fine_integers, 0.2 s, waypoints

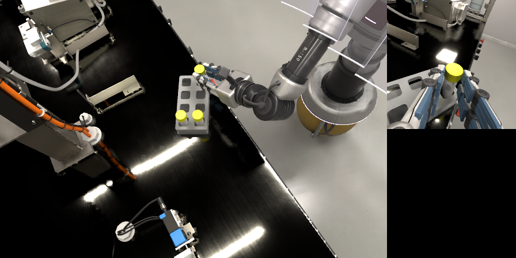R 680 -72 93, 24 -87 -42, -96 -27 1, 29. Camera 858 365 807, -8 -40 -91, -86 49 -13
68046,-7224,9347,17625,-13250,11213,2928

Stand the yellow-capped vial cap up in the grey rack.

68046,-7225,8747,17630,-13243,11214,1782
